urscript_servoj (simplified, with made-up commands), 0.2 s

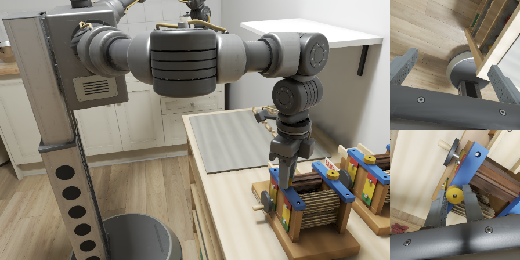R joints 113 75 -118 91 -84 6 163, 423 -597 156, 0 0 -100, 84 54 0, 24. L joints 118 34 -125 97 -70 21 149, 551 310 220, 0 0 -100, 0 -100 0, 110. Torso joints 741. Base. Camera 68 -1049 575, 27 85 -46, 95 -32 -5
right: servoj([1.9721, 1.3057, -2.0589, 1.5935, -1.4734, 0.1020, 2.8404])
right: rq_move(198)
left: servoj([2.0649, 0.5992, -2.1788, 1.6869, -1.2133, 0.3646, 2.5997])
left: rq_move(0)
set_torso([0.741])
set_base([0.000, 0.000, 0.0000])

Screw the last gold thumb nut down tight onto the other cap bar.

right: servoj([1.9701, 1.3027, -2.0587, 1.5892, -1.4715, 0.1032, 2.8413])
right: rq_move(254)
left: servoj([2.0641, 0.5984, -2.1793, 1.6845, -1.2131, 0.3653, 2.5983])
set_base([0.000, 0.000, 0.0003])
